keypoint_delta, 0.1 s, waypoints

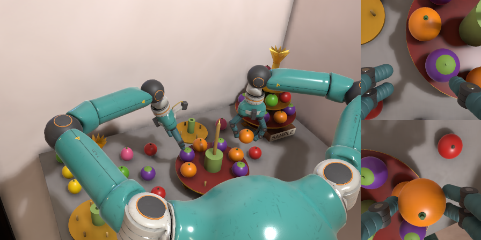R 273 811 983, 0 100 1, 100 0 -2, 46, tips 0 -32 145, 12 32 147, -12 31 146. L 36 831 968, 36 92 16, 41 0 -91, 62, tips 0 41 145, 12 -39 147, -12 -39 146. Base. Camera 967, 3 61 79, 100 -6 0

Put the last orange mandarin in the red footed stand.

R492496473515500499485500500t500512497i500489498m500490498 L476510486499500504502501495t500500500i500500500m500500500 B500500500
